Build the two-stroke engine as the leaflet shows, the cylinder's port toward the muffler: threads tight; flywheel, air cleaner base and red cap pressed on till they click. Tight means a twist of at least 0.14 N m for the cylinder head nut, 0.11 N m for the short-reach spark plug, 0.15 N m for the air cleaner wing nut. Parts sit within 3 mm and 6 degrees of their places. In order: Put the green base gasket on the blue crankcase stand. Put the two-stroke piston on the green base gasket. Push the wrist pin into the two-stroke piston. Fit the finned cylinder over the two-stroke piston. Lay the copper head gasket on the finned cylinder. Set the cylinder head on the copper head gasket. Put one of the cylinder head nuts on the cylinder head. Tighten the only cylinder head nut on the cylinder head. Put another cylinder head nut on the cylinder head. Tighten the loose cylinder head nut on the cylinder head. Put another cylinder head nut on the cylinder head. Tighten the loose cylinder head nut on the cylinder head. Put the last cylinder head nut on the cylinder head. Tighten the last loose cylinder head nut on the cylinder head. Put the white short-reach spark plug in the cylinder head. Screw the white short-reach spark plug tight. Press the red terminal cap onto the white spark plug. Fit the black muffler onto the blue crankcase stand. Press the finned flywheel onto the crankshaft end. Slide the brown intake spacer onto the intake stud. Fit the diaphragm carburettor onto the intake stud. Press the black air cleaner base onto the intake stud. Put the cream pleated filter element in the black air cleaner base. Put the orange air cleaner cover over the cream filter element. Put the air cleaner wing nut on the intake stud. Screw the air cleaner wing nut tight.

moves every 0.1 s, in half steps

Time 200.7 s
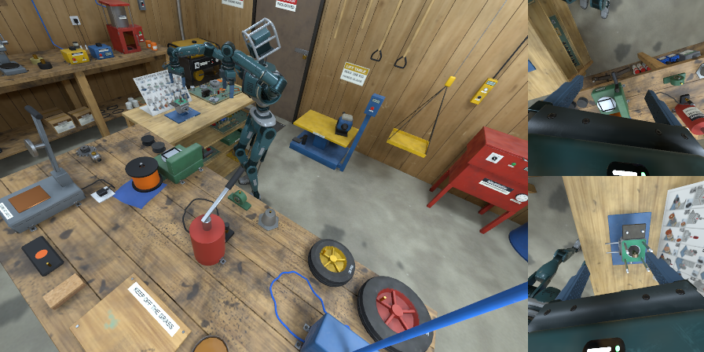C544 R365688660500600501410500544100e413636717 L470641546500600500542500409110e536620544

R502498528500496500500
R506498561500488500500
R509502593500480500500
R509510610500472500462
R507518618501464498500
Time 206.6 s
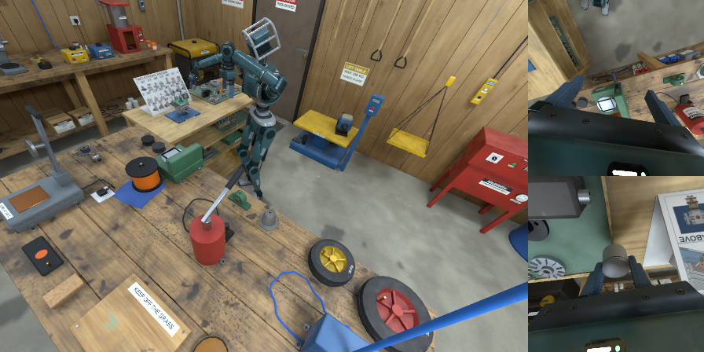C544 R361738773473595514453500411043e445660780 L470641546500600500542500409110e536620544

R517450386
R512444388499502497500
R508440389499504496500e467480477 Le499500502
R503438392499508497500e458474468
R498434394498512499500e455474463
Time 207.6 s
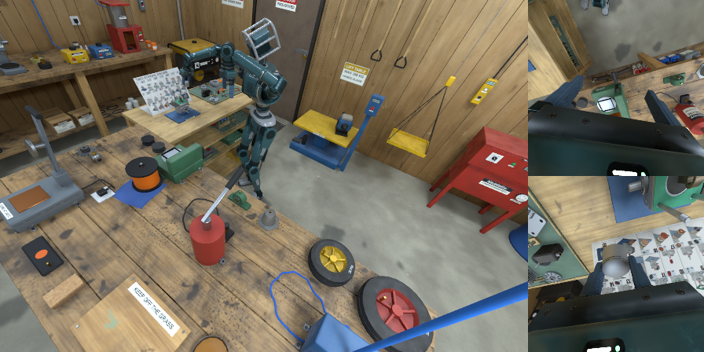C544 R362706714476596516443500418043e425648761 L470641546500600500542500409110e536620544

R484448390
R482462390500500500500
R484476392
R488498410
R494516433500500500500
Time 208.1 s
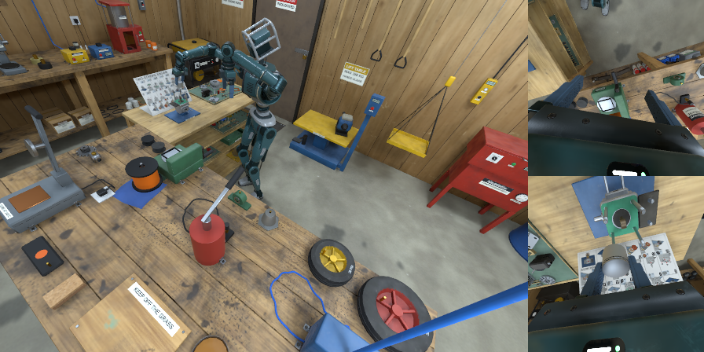C544 R358698686477596516442500418043e415642738 L470641546500600500542500409110e536620544

R497534463e489506467
R498546485e494510486
R499550497
R500546500
R502528501
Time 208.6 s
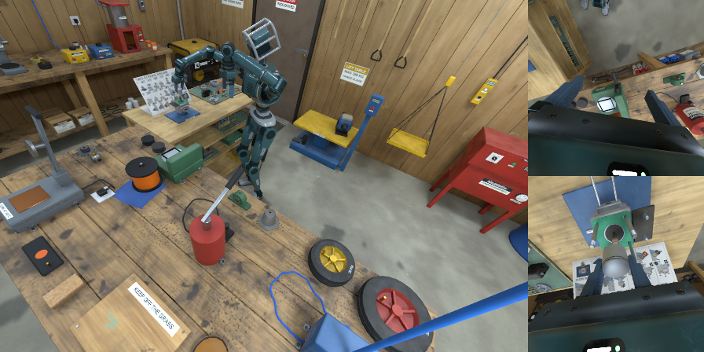C544 R357709681477596516442500419043e413646733 L470641546500600500542500409110e536620544

hold
hold
hold
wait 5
R501500498
R502504494501500503500
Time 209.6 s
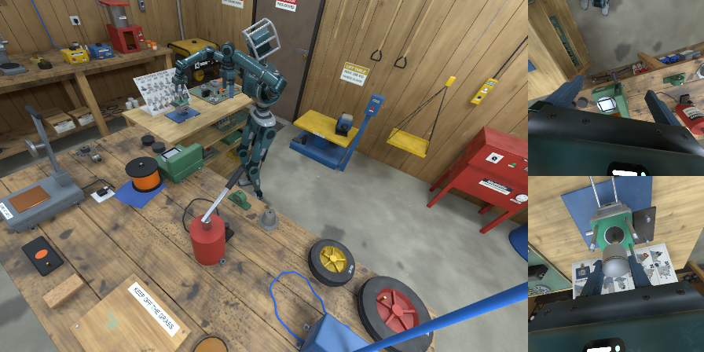C544 R358710681477596516442500419043e413646734 L470641546500600500542500409110e536620544

R500506492503498503500
R500506492503498503500
R502506494
R501506496
R501508498
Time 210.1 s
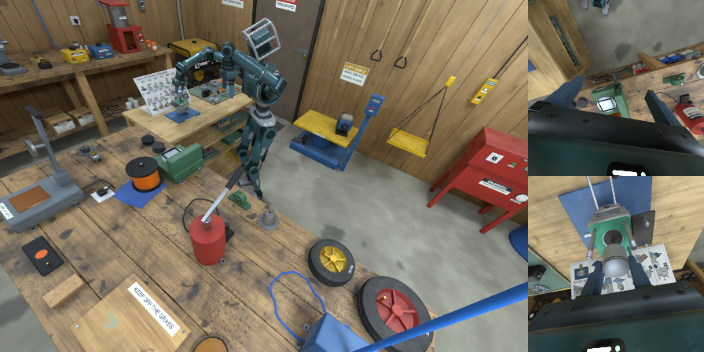C544 R358712679475595517443500418043e412647732 L470641546500600500542500409110e536620544

R500508500
R500508500
R500508500
R500508500
R500512500
R500514500
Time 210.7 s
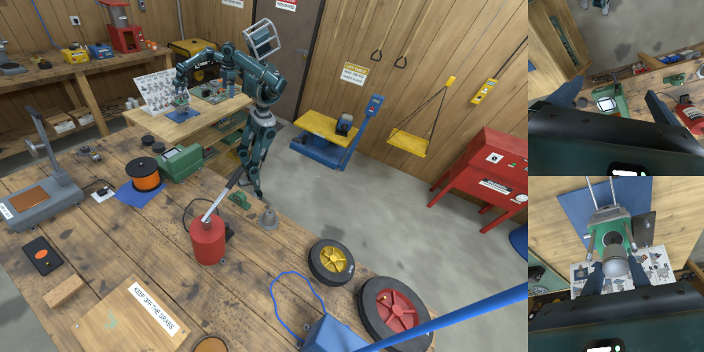C544 R358713679475595517443500418043e412647732 L470641546500600500542500409110e536620544

R500500500
hold
hold
hold
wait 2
R500496500
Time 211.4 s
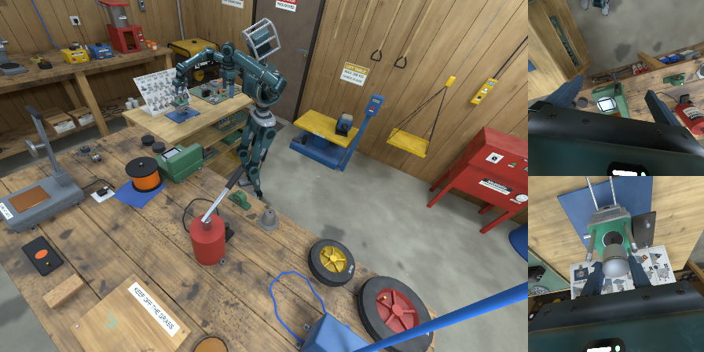C544 R358713679475595517443500418043e412647732 L470641546500600500542500409110e536620544

R500492500
R500492500
hold
hold
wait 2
R500500500501500503500
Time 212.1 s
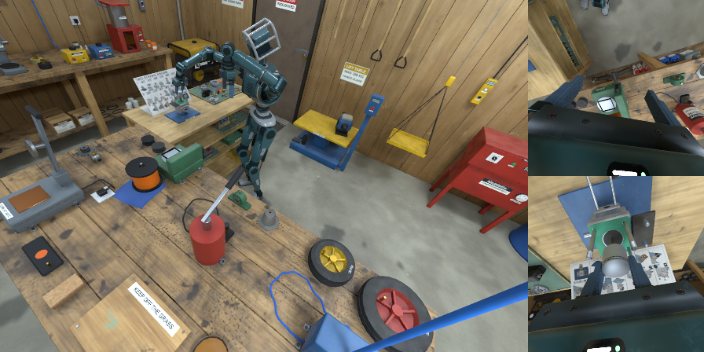C544 R358712679475595517443500418043e412647732 L470641546500600500542500409110e536620544

hold
R501502498
R501504498
R500508500
R500508500
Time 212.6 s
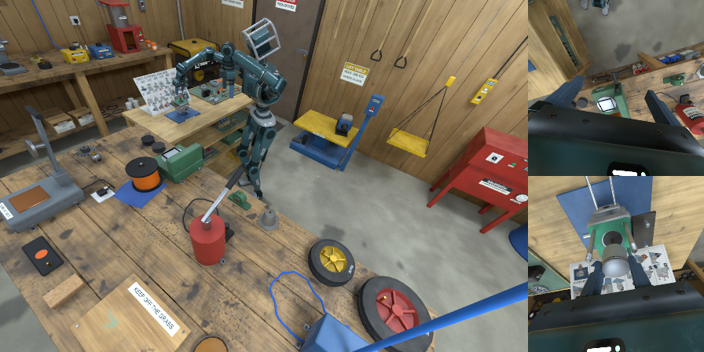C544 R358713679474595518443500418043e412647732 L470641546500600500542500409110e536620544

R500510500
R500512500
R500500500
hold
hold
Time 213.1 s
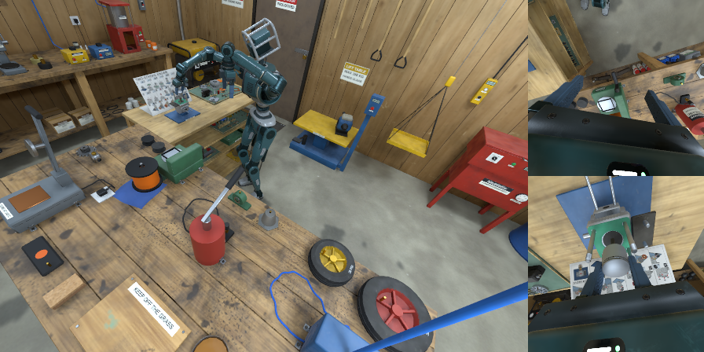C544 R358713679474595518443500418043e412647732 L470641546500600500542500409110e536620544

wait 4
R500502500
R500506500
R500508500
hold
hold
hold
R499510502
R502508501
hold
R501508498
R498508499
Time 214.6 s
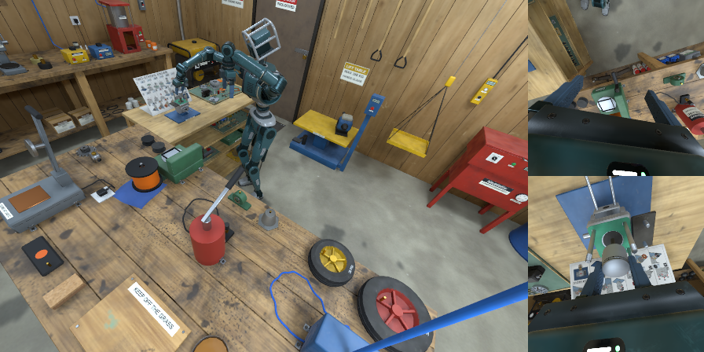C544 R358713679474595518443500418043e412647732 L470641546500600500542500409110e536620544

hold
R497508501
hold
R497510503
R499508504
hold
R501508504
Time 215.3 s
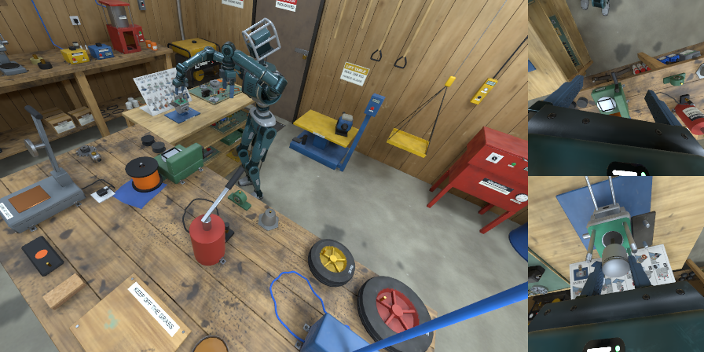C544 R358713679474595517443499418043e412647732 L470641546500600500542500409110e536620544

R501510504
R503510505
R503508503
R504510501
R499508502
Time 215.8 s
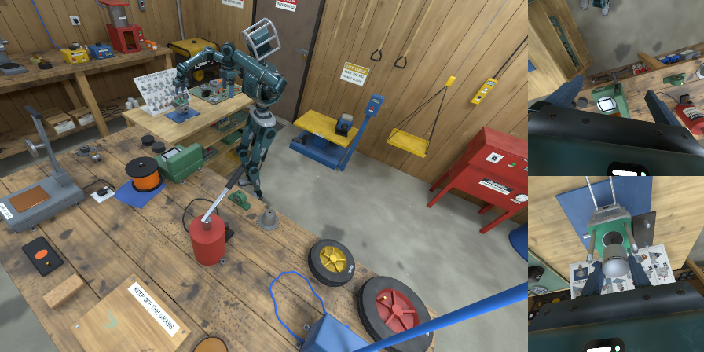C544 R358713679473595518443499418043e412647732 L470641546500600500542500409110e536620544

hold
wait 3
R499510502
R498510499
R497508497
hold
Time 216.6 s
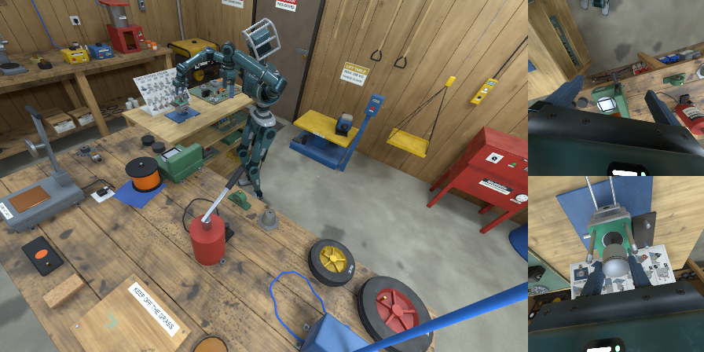C544 R358714679474595518443500418043e412648732 L470641546500600500542500409110e536620544

R495508496
R499502497
R499502497
R498504499500500500500
R498504499
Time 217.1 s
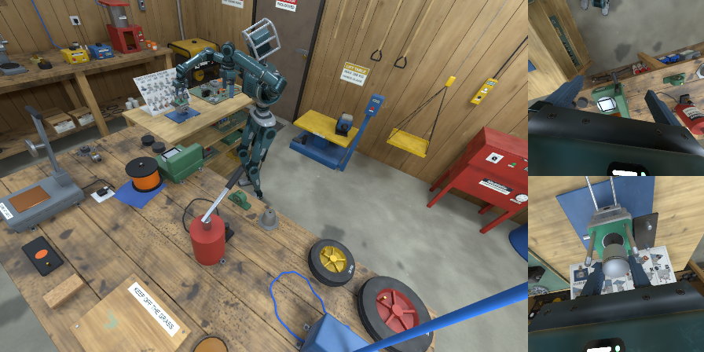C544 R358715679475595519443501418043e412648731 L470641546500600500542500409110e536620544

R500504500
R500506500500500500500
R500508500
R500508500
R498506499
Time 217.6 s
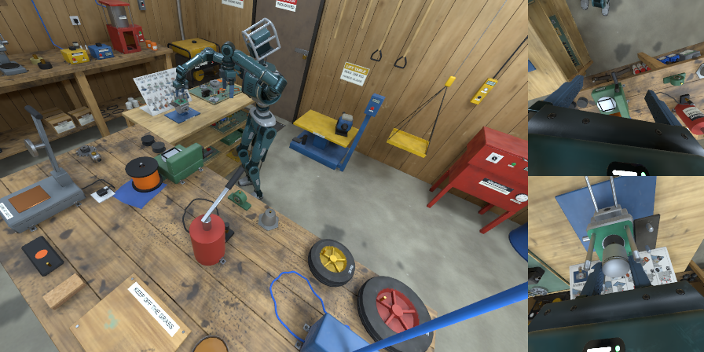C544 R358717679475595519443501418043e411649731 L470641546500600500542500409110e536620544

R498506499
R500508500
R500508500
R500508500
R500508500
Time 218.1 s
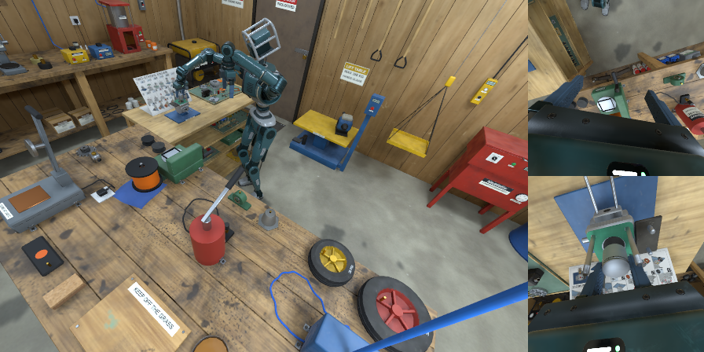C544 R358719679475595519443501418043e411650731 L470641546500600500542500409110e536620544

R500508500
R500506500
R498506499
R498508499
R498508499
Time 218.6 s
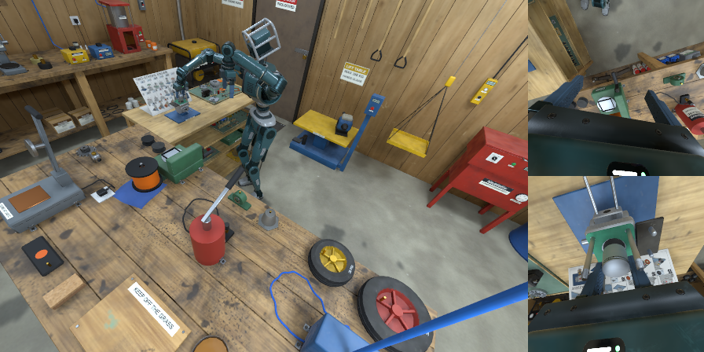C544 R358720679475595519443501418043e411651730 L470641546500600500542500409110e536620544

R500510500
hold
R500512500503500499500
R499510502
R499510502501500498500
R499508502
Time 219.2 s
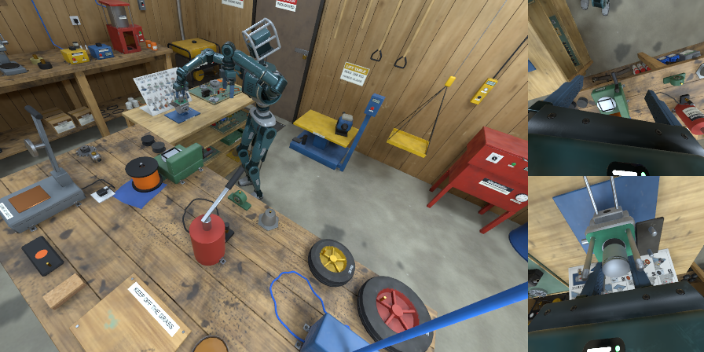C544 R358720679475595519443501418043e411651730 L470641546500600500542500409110e536620544

hold
R498502499500500500500
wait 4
R500500500499500502500
R502498501497500501500
hold
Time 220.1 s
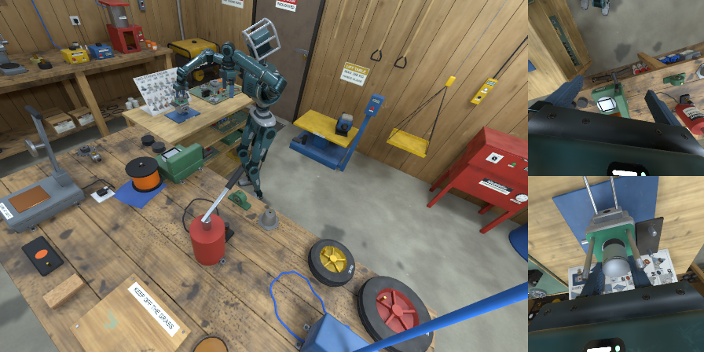C544 R358720679475595518443500418043e411651731 L470641546500600500542500409110e536620544

hold
R500500500
hold
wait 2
R502500501500500500511
hold
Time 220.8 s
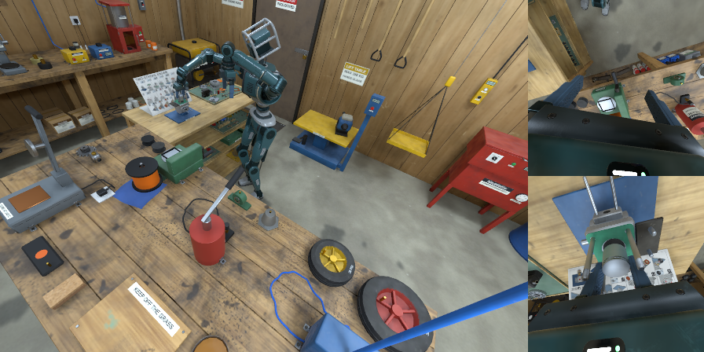C544 R358720679475595518443500418048e411651731 L470641546500600500542500409110e536620544

hold
hold
hold
hold
R500470500
R500440500
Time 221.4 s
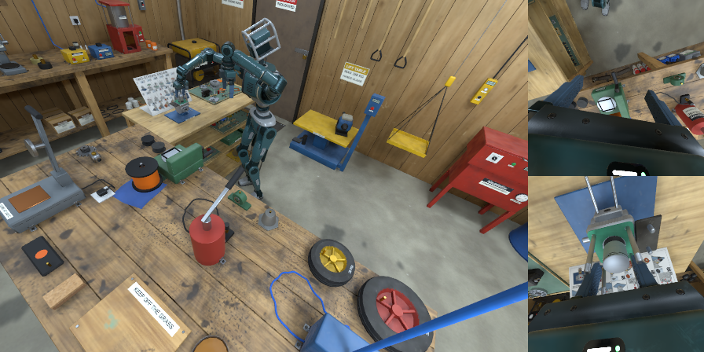C544 R358716679475595518443500418054e412650732 L470641546500600500542500409110e536620544

R500426500
R499428502
R491446514497502501500
R483468533495504503500
R471494564488506505500
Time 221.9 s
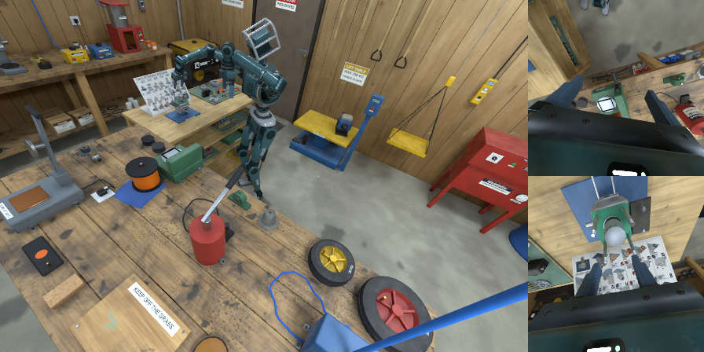C544 R356702684474595515441497419054e413644735 L470641546500600500542500409110e536620544

R464514589481510507500
R466532607474514509500
R475542612470516509476
R490548612467516506500
R504554608468518502500
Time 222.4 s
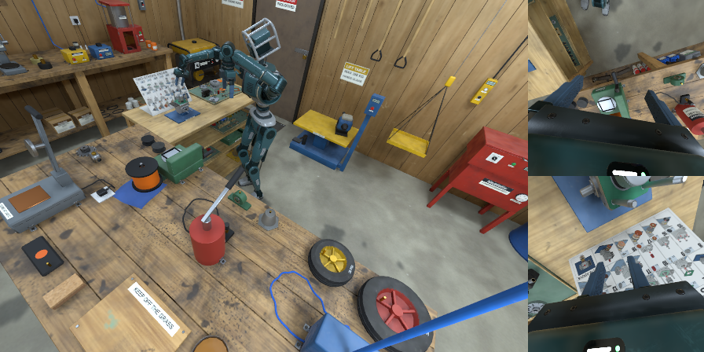C544 R350712713468595494432473432035e424653760 L470641546500600500542500409110e536620544

R521558605471520499500
R537560604474520496500
R553558598480518491500
R567556594487516488500
R579552590494516486500
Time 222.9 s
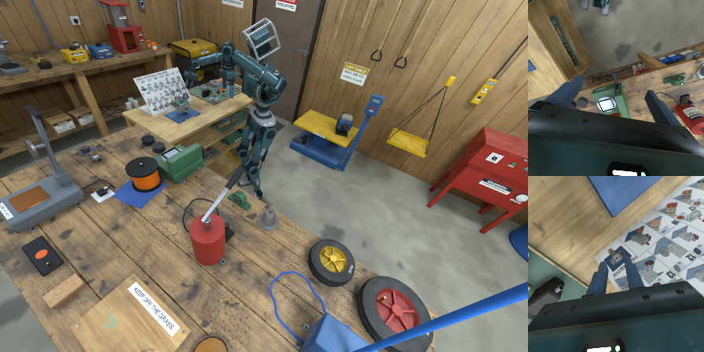C544 R363727740472594482420467450030e443660779 L470641546500600500542500409110e536620544

R588548586500514481500
R598540583505508478500
R603532579511504478500e573508529
R608524578515504478500e574514525
R608516576515504478500
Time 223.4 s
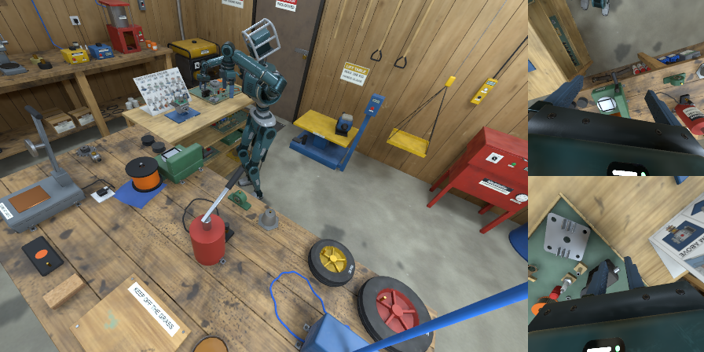C544 R390736762490599492412487455030e463663789 L470641546500600500542500409110e536620544

R598508569514502481500
R579504561513502485500
R553508544510500488500
R529516528504500493500
R512512514
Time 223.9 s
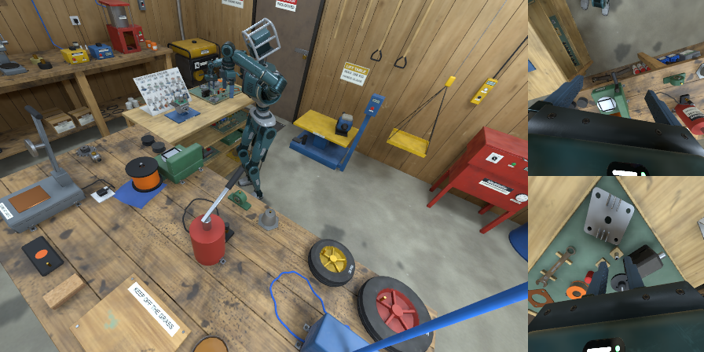C544 R406739774500600500411499455030e476662792 L470641546500600500542500409110e536620544

R505504506501500498500
R500500500
hold
hold
hold
R494510506504500501500
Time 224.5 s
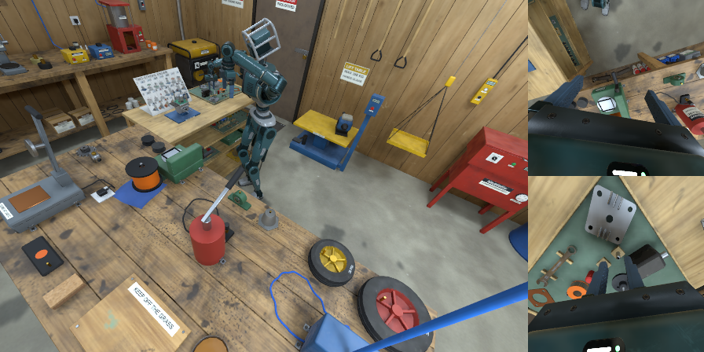C544 R406739775500600500411500455030e476662792 L470641546500600500542500409110e536620544

R486520510
R489530509504502501500
R496540505502502501492e489506496
R499544502
R498540499
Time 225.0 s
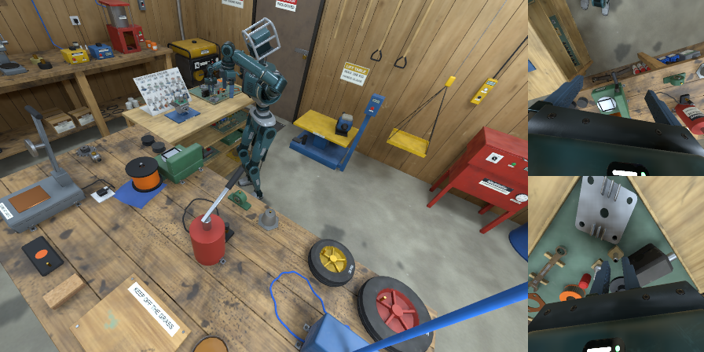C544 R404747776499600502410500456022e471663791 L470641546500600500542500409110e536620544

R500530500
R500516500
hold
hold
R499500497499500502478
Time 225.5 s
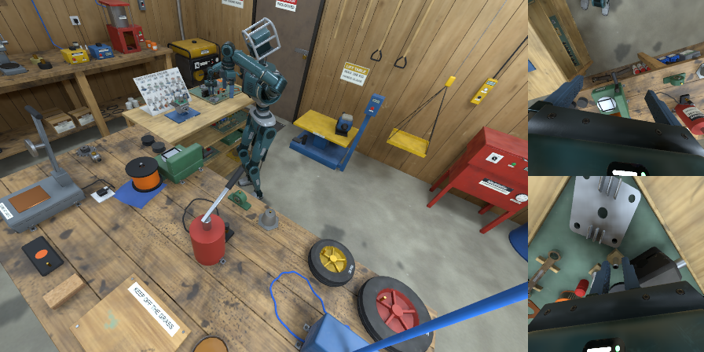C544 R404752776499600502410501456022e469663791 L470641546500600500542500409110e536620544

hold
R500500500
hold
hold
hold
R500472500
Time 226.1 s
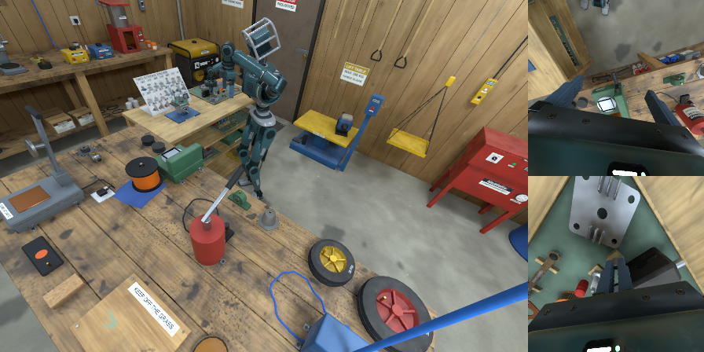C544 R404752776499600502410500456009e470663791 L470641546500600500542500409110e536620544

R500444500
R503428499
R505426497e528506505
R503434499
R497450501
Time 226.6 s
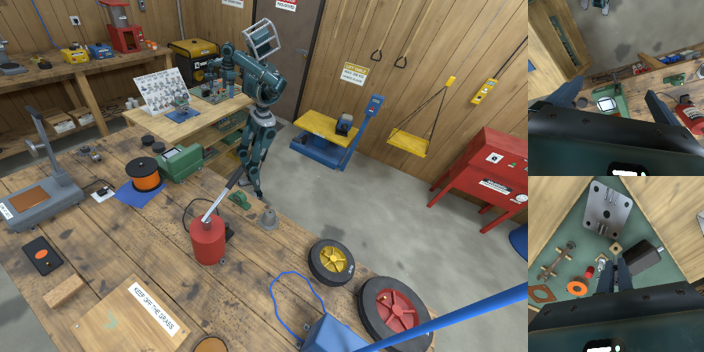C544 R404735776498600502410499456009e477663792 L470641546500600500542500409110e536620544

R497472503
hold
R500500500
hold
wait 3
R499498497499498497500
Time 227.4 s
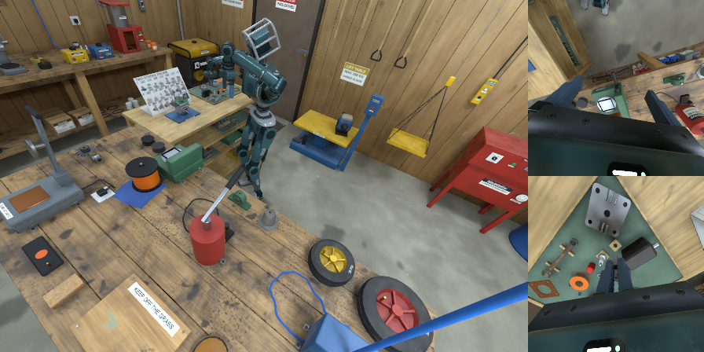C544 R404731776499600502410500456009e477663792 L470641546500600500542500409110e536620544

R494496494
R490494486496496499500
R487492481496496499500e484488499
R485490474494494498500e476486497
R483488467493494496500e470486497
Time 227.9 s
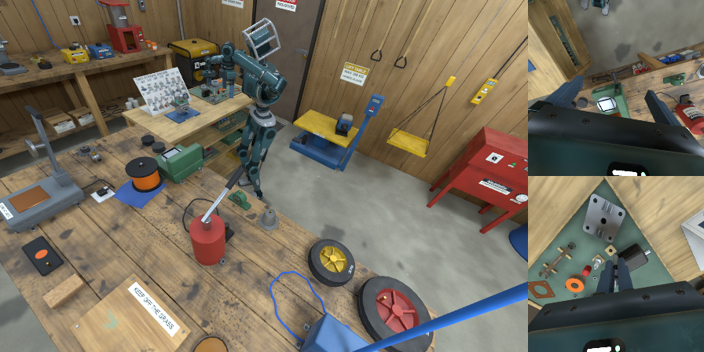C544 R401729771501600498412500452009e473661791 L470641546500600500542500409110e536620544

R479488460491492495500e463486492 Le500500500
R478488451490490493500e458488487
R476488442488490492500e452492487 Le500502500
R475488431486490491500e449496482
R477492419482490490500e443504480
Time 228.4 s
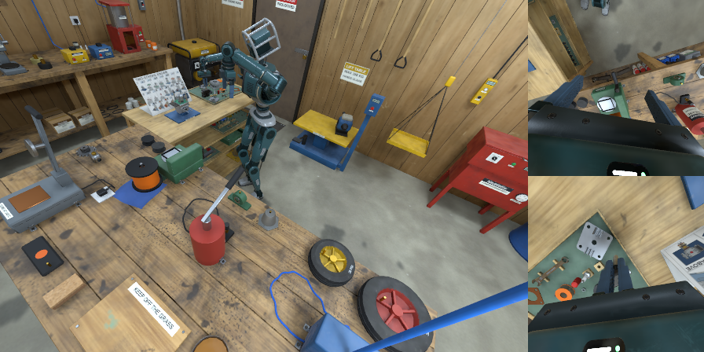C544 R395726755509599487417500444009e461659788 L470641546500600500542500409110e536620544

R477492407481490488500
R481494395480492485500
R486496384476494482500e437528466 Le499500502
R493498376471496480500e441544461
R503498358464502474500e442560457
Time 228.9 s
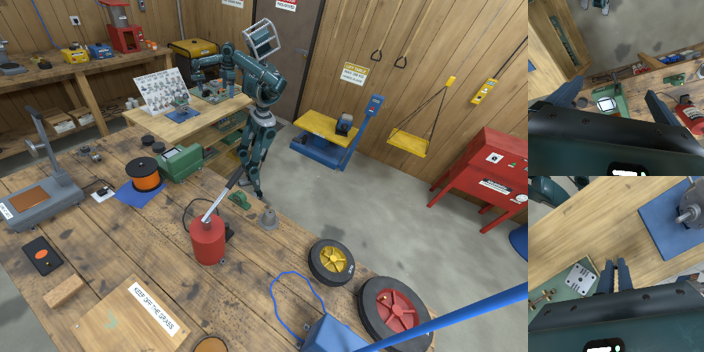C544 R391725725526590466420500440009e444664780 L470641546500600500542500409110e536620544

R506494349460510473500e451566455
R510488342453522470500e465572458
R512482342445536468500e486566471
R505476365442546471500e509546492
R495472402446550479500e524526512
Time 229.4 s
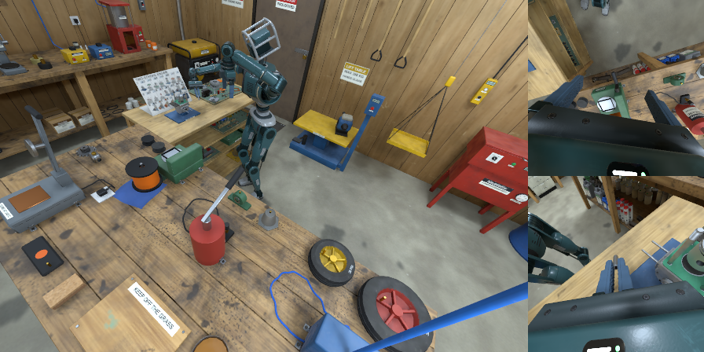C544 R393721686529556422406500465009e438681771 L470641546500600500542500409110e536620544

R486476439454550487500e533512523
R479480466463546492500e536504526
R477486486470542497500e535504523
R477492501475536499500e533504521
R479496508479532500500e530504518
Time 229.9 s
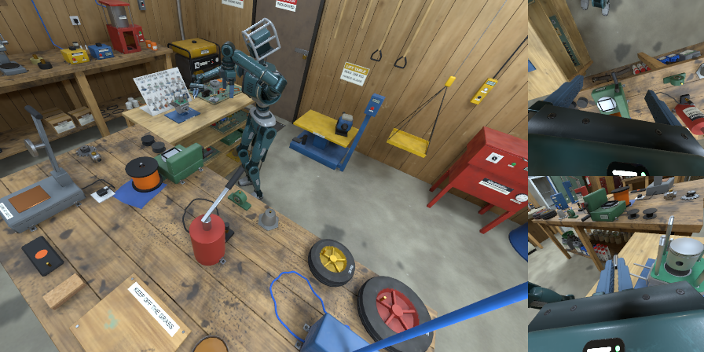C544 R388717680497528404400500503009e446684777 L470641546500600500542500409110e536620544

R479496512482528503500e529510513
R480500517484526503500e530514512
R481502521487524502500e529516509
R480502523487524502500
R481504526489522503500
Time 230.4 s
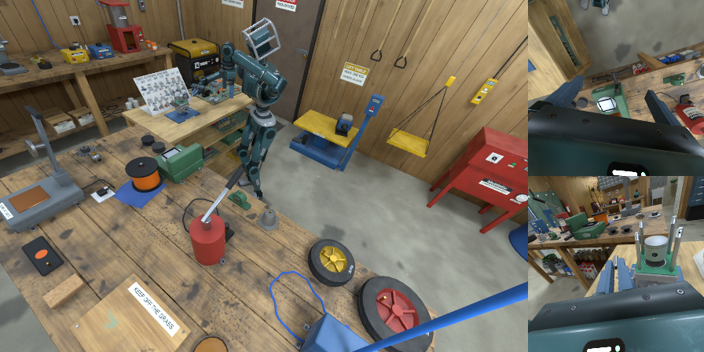C544 R382717686474515405404500527009e454687780 L470641546500600500542500409110e536620544

R482506530489522503500
R483506534489522503500
R484508537490522505500
R483510541490522505500
R484510543491522503500
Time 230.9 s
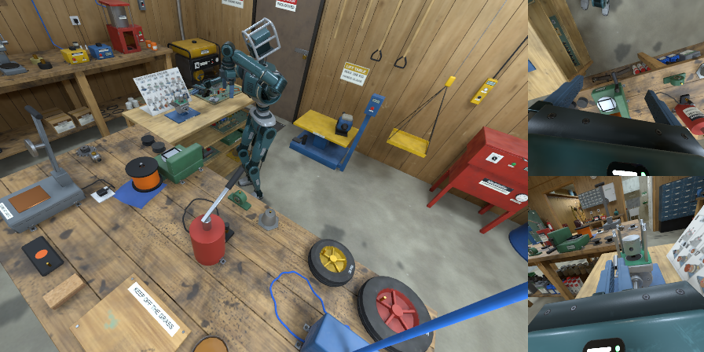C544 R378719696454505411411500546009e464695780 L470641546500600500542500409110e536620544

R487510542492520504500e536524499
R490510537494518505500e530518499
R493508529495514503500e524516497 L500500500
R495506522497508501500e518514495
R498504512497504501500e511508497
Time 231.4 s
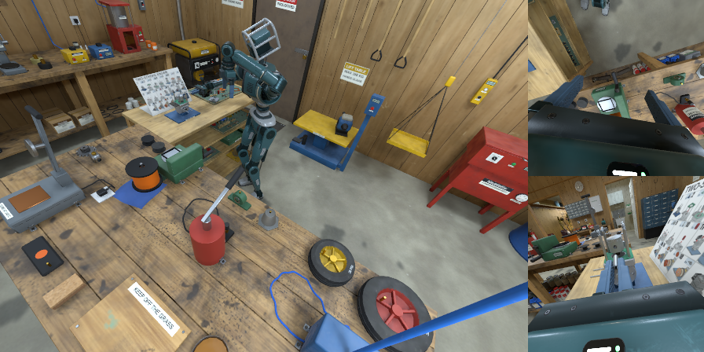C544 R376721704443500418418500557009e472700780 L470641546500600500542500409110e536620544

R501502504e504502499
Re502500501
hold
hold
R488498484
R477498468502502501500
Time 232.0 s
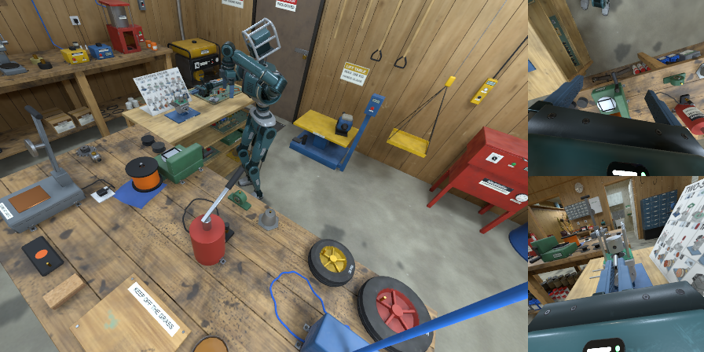C544 R374721702443499418418500557009e471701779 L470641546500600500542500409110e536620544

R470498457
R470500455
R474500462
R481500473
R490500486
